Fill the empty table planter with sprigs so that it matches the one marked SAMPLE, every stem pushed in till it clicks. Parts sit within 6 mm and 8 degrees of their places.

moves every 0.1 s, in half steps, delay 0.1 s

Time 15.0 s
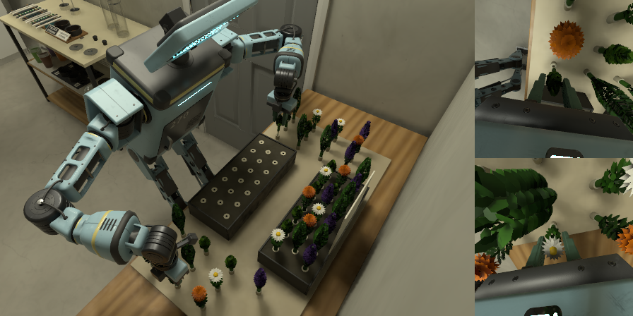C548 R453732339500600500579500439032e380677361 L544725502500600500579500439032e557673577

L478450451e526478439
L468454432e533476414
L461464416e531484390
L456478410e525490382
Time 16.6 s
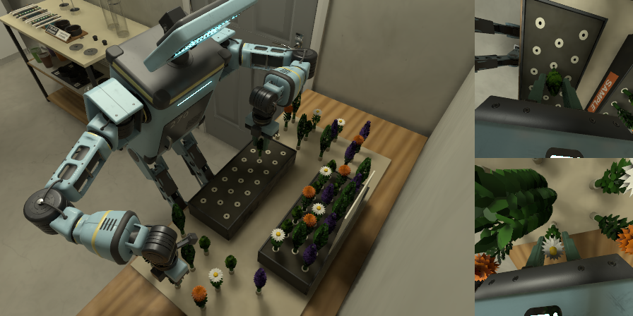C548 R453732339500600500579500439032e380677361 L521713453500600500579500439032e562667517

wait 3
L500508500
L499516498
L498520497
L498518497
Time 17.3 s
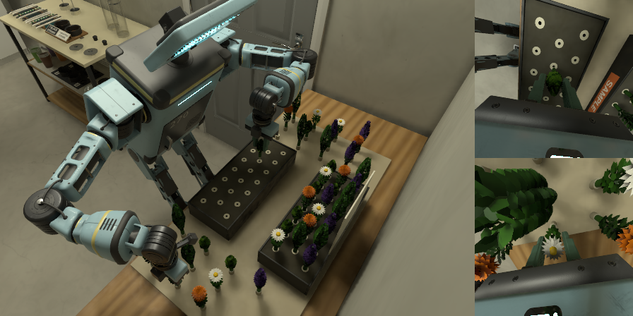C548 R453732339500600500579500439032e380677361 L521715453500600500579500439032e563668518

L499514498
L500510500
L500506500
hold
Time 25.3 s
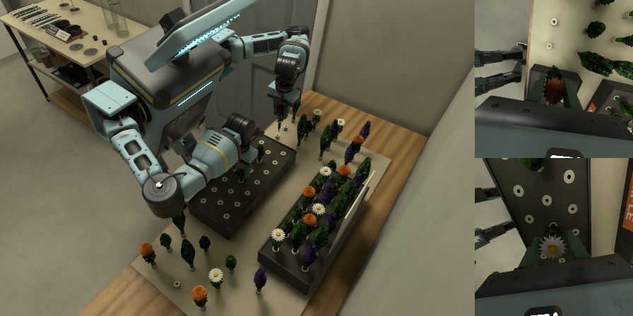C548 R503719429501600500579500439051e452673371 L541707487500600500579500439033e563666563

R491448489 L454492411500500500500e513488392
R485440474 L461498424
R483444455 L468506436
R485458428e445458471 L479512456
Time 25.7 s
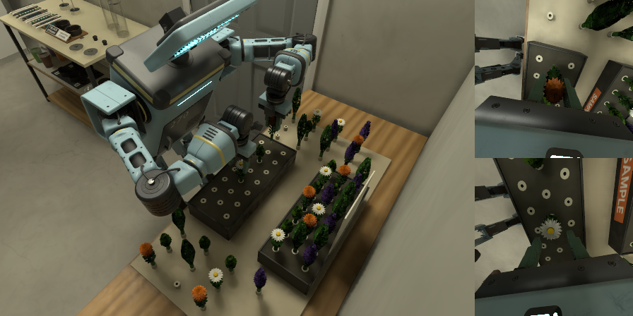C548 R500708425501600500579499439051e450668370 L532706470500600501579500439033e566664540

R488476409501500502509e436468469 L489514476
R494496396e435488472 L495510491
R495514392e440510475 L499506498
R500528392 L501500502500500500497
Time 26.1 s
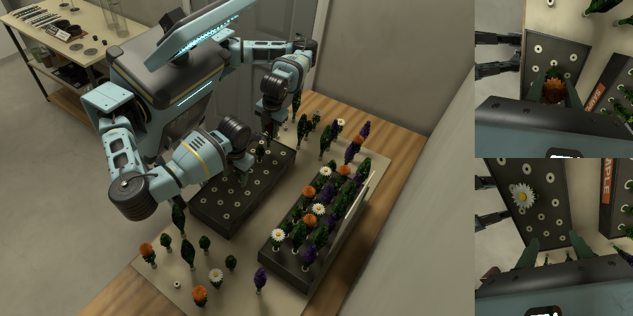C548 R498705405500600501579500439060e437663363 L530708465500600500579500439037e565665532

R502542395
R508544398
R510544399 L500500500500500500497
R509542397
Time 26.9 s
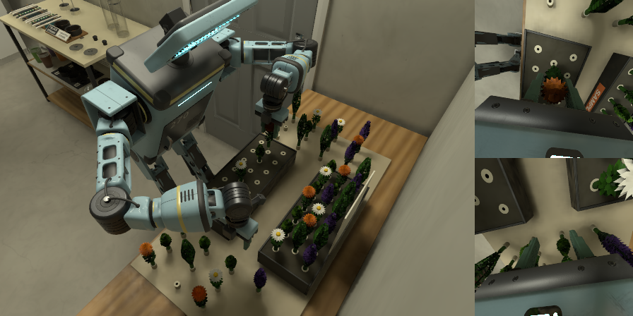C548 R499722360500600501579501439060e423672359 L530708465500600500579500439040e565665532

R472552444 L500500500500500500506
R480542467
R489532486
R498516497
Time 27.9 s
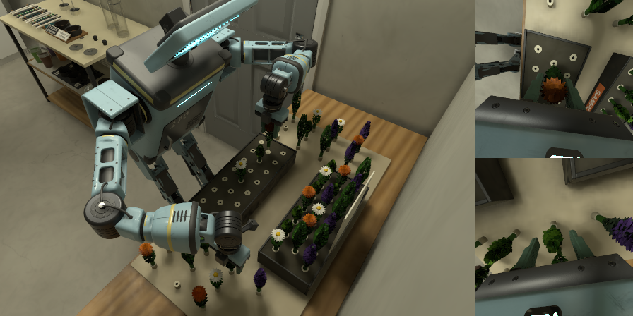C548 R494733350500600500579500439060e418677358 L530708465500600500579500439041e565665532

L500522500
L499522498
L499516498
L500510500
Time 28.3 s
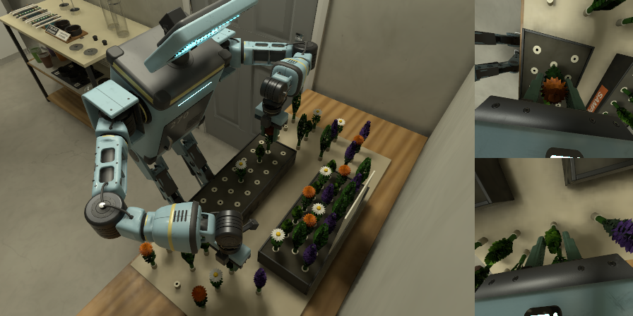C548 R495733350500600500579500439033e418677358 L530713465500600500579500439041e565668532

hold
hold
R500500500500500500497
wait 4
R500488500e497488500 L500510500
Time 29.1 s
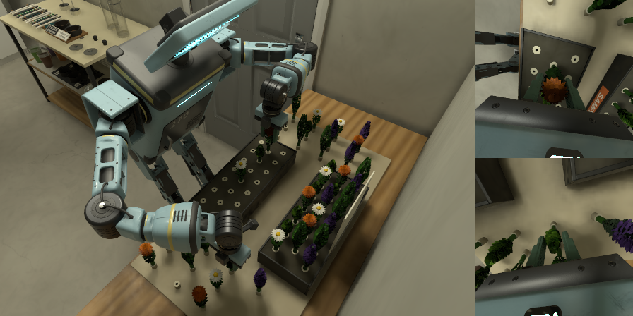C548 R495733350500600500579500439032e418677358 L530714465500600500579500439041e565668532

R500476500 L500520500
R500458500 L500524500
R500448503 L500520500
R504444515 L500514500
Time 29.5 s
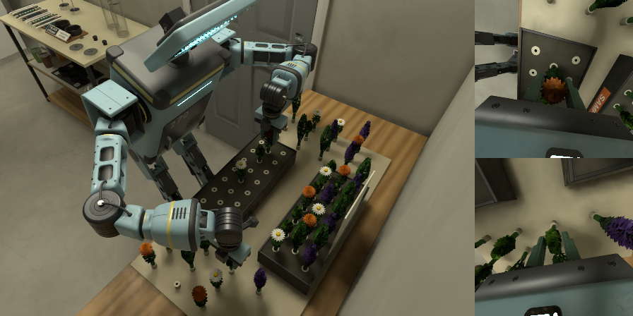C548 R495729350500600500579500439032e418674358 L530717465500600500579500439041e565670533

R510450533 L500514500500500500510
R520454563 L500512500
R525458589 L500508500
R525468604 L502494499
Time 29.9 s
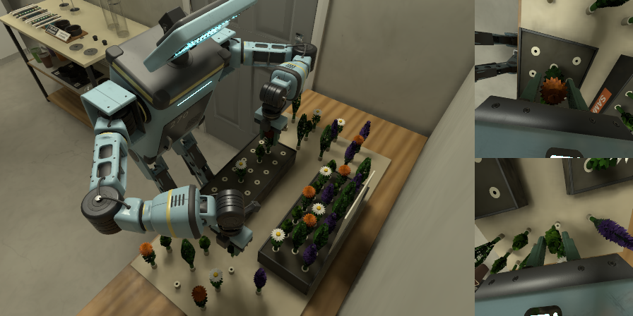C548 R497718358500600500579500439032e420670358 L530718465500600500579500439051e565671533

R525480607 L500488500
R525486607e544488511 L499488498
R527484608500500500500 L500482500
R529482606 L504464505
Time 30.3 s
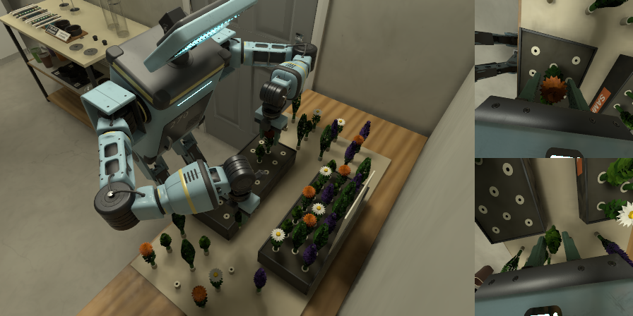C548 R502712380500600500579500439032e429668360 L530716465500600500579500439051e565670533

R532478607 L509444511e500466510
R533474606 L523430523e500458530
R531474605 L538428539
R529476606 L557438554
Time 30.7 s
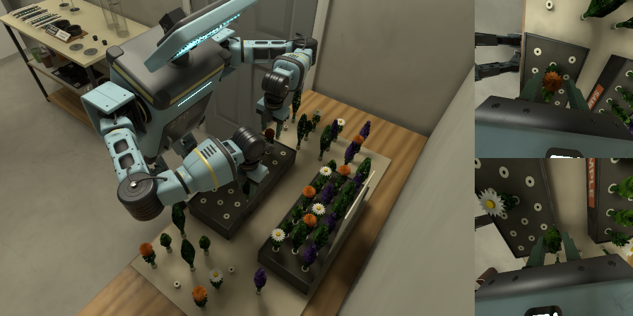C548 R509708403500600500579500439032e443665366 L532706467500600500579500439051e565664536

R527482608 L572456564500500500509
R516490609 L583476565
R501502610 L589496563
R485512608 L587516564
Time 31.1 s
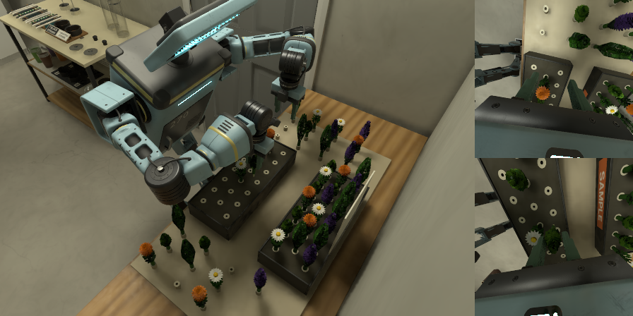C548 R514704427500600500579500439032e458662376 L547695480500600499579499439060e565661552

R472520602500500500500 L584526564e482514575
R467528588e534502534 L580542562e480516566
R469532572 L578554559e480520559
R480528543 L573564555
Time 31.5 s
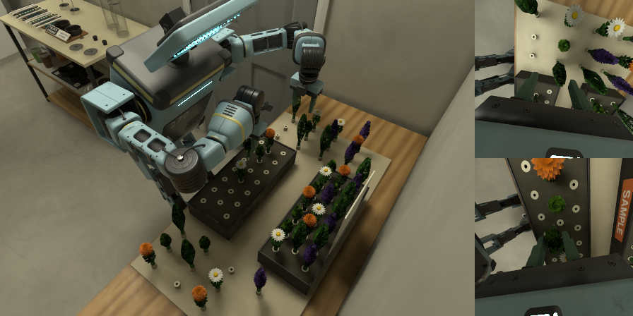C548 R509708448500600500579500439032e467663384 L565701493500600500579500439060e561665568

R489526521 L568570556
R496516508 L561572556
L553574555500500500500
L539576544
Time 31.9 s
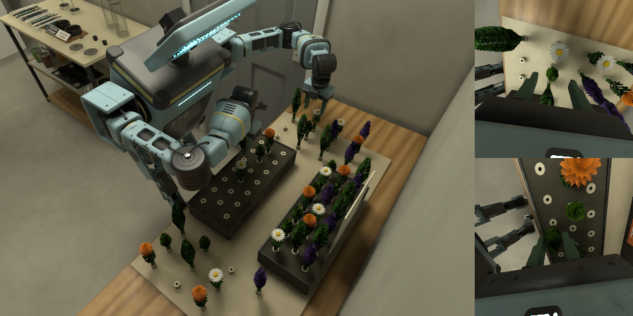C548 R506713455500600500579500439032e470664387 L580715505500600500579500439060e556670579

L525572529
L511554514
L505536506
L498518501
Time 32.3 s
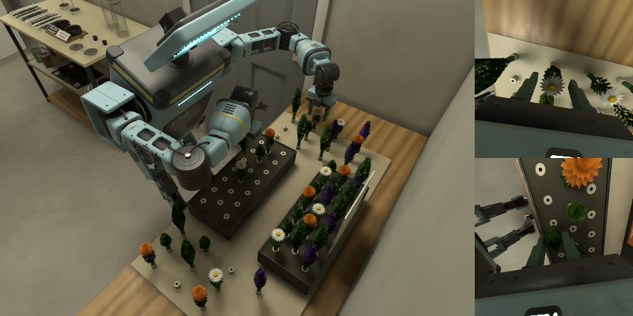C548 R506713455500600500579500439032e470665387 L586730512500600500579500439060e554673583

hold
L500500500
hold
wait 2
R498508501 L500498500500500500471
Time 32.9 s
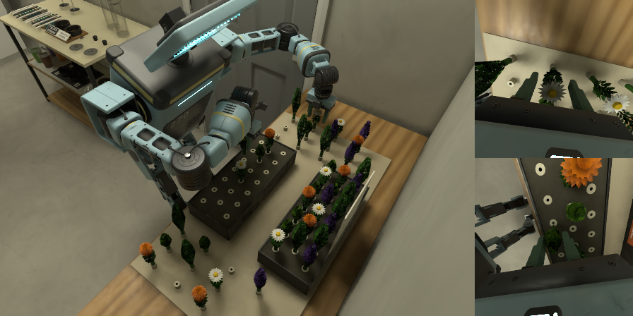C548 R506713455500600500579500439032e470665387 L586732513500600500579500439060e554674583

R500516503 L502498499
R498522501
R499520498
R499516498
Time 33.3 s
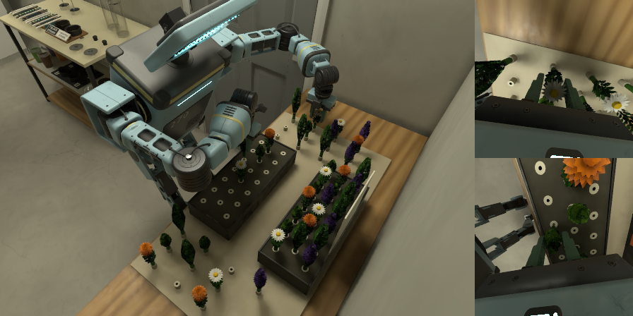C548 R506716455500600500579500439032e470666387 L586732513500600500579500439036e554674583

R500510500
hold
hold
L500500500500500500497
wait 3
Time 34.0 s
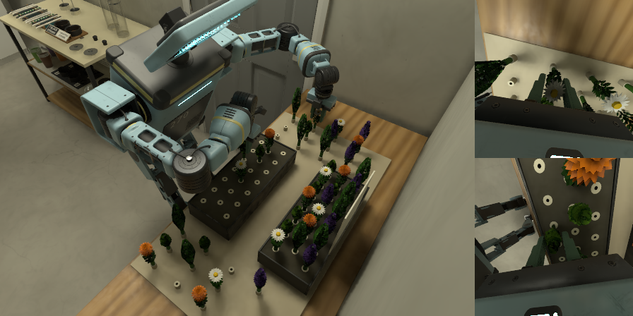C548 R506718455500600500579500439032e470667387 L586732513500600500579500439032e554674583

hold
R500512500 L500490500
R500522500 L500476500
R500524500 L502458499
R500520500 L499446498e502480499
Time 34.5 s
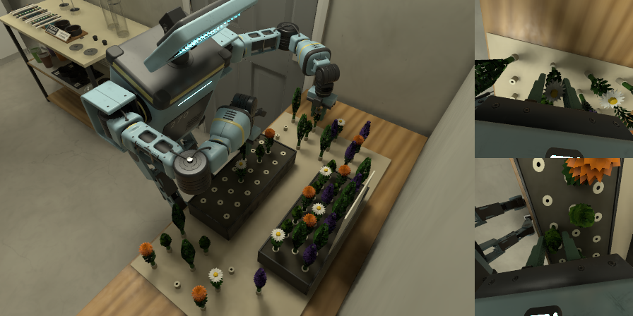C548 R506721455500600500579500439033e470669387 L586729513500600500579500439033e554673583

L486446495
R500512500500500500516 L471450492
R500510500 L447456483
R500508500 L426456473
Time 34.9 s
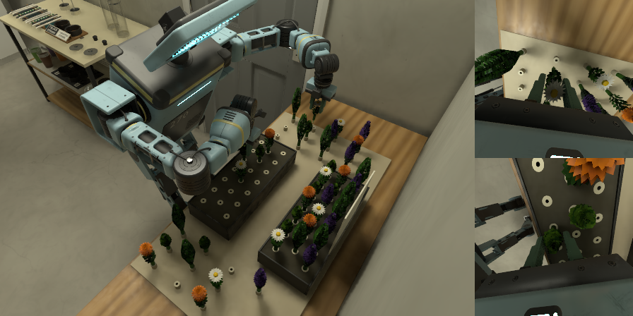C548 R506722455500600500579500439044e470669387 L581717511500600500579500439033e554670583

R500494500 L413466466
R499488498 L407476461500500500500
R499486498 L404486458
R499484498 L406492454e521492459
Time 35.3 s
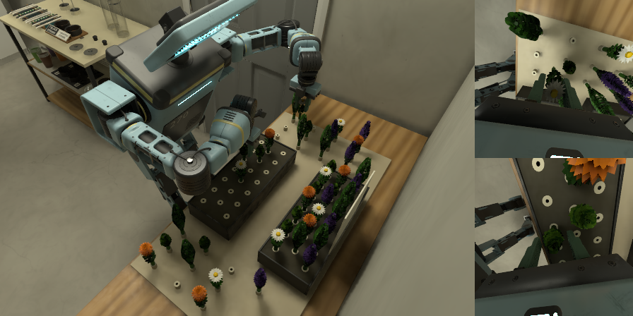C548 R506721455500600500579500439051e470669387 L563711504501600500579500439033e555669580

R493470490 L408490452e524488446
R483454478 L408484452
R467444457 L408482452
R452440441 L408484452
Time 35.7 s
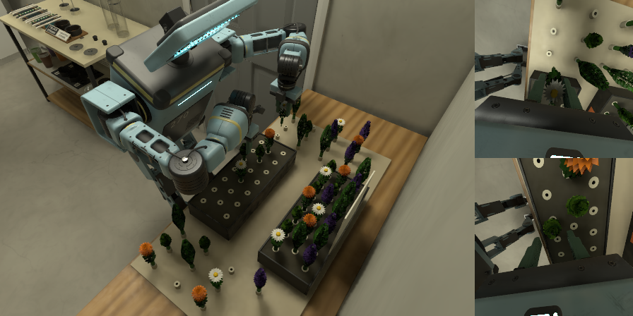C548 R503714452500600500579500439051e468666385 L543708494500600500579500439033e560667569

R444452430 L410488448
R437466425500500500509 L415490442e517482394
R433484420 L426496433e509482387
R433494416500500503500 L437504425500500500500e502490385
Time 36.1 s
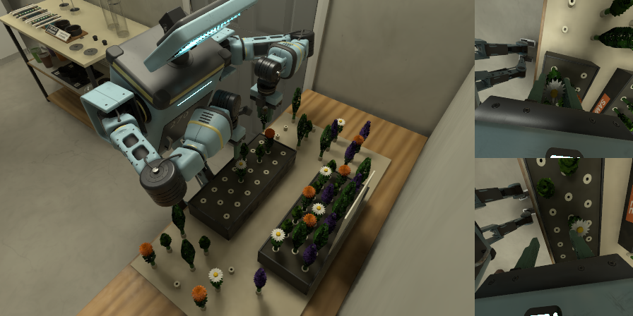C548 R491704436501600500580499439060e454662373 L524706482500600500579500439033e565664549

R434502414 L455516429e495504398
R437502415 L472524441e493512425
R440502415 L486526463e494510459
R443498413500500500500 L495522481e497510482
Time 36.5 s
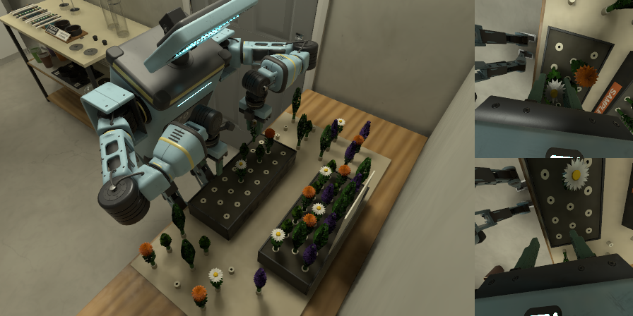C548 R477705418500600500579500439060e431663361 L515709468500600501579500439033e565664528

R444496411 L500514493
R443498410
R440498410
R442498411
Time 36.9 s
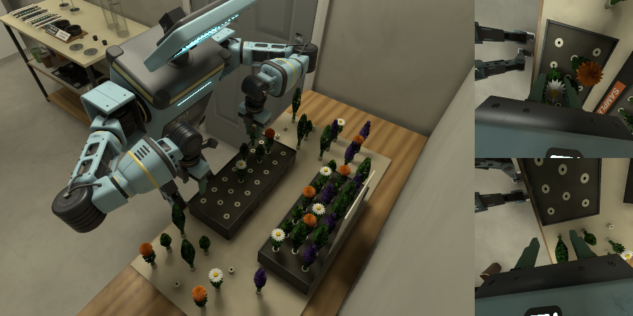C548 R464704398500600500580500439060e405666357 L515712467500600500579500439033e564666525

R441502414
R440508415
R437514415
R438520416500500500500
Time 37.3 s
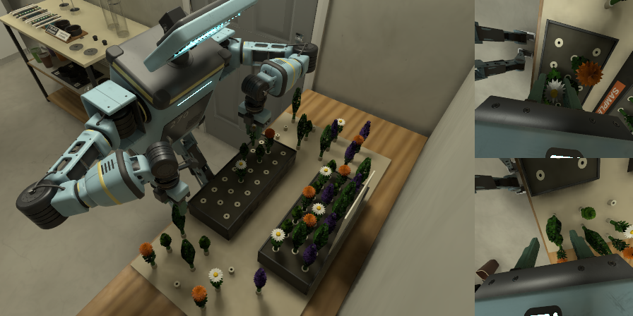C548 R451705380500600500579500439060e381667360 L515712467500600500579500439033e564666525

R439526418
R440536422
R448550432
R456562443
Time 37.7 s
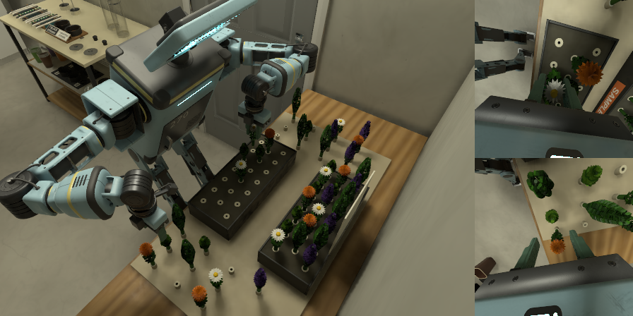C548 R438712363500600500579500439060e364667368 L515712467500600500579500439033e564666525

R470568460
R482566476
R491552489
R496534495
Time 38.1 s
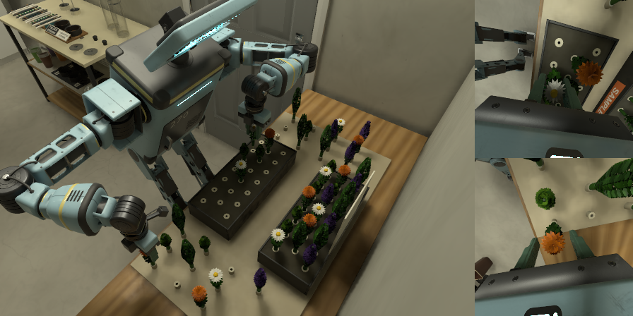C548 R432726355500600500580500439060e357667372 L515712467500600500579500439033e564666525

R500516500
hold
R501500502
hold
hold
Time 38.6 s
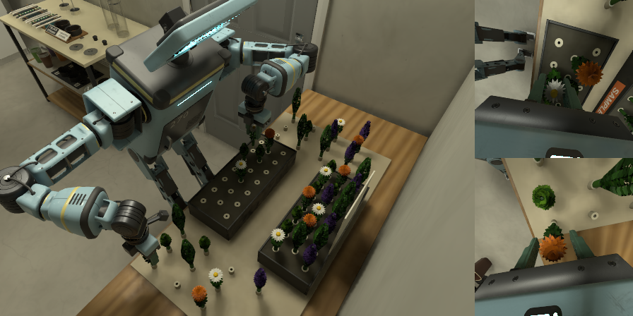C548 R432729355500600500580500439060e357668372 L515712467500600500579500439033e564666525

R500498500500500500471 L501508502
L501516502
L500522500
L499520498
L499516498
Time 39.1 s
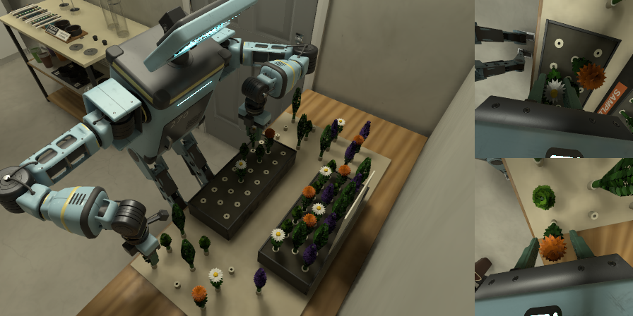C548 R432729355500600500580500439060e357668372 L515715467500600500579500439033e564667526

L500510500
hold
hold
L500500500
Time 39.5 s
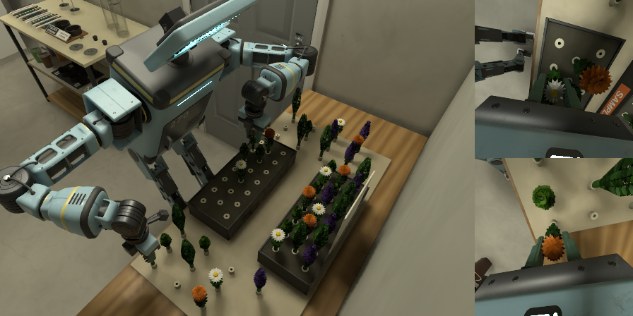C548 R432728355500600500580500439034e357668372 L515717467500600500579500439033e564669526

R500500500500500500497
R500498500 L500502500
R500490500 L500510500
R500476500 L500520500
R500458500 L498522501
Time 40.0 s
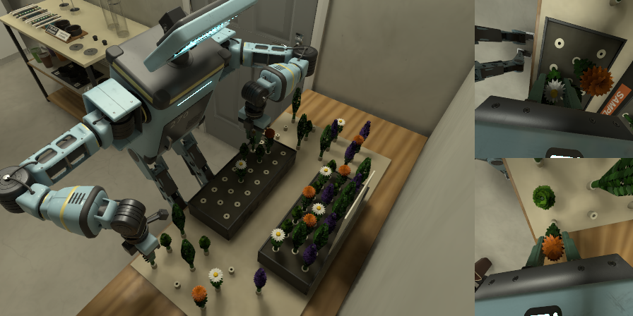C548 R432727355500600500579500439033e357667372 L515718467500600500579500439033e564669526

R503446500 L498520501
R515440503 L500514500
R530438507 L500514500500500500516
R555440516 L500512500
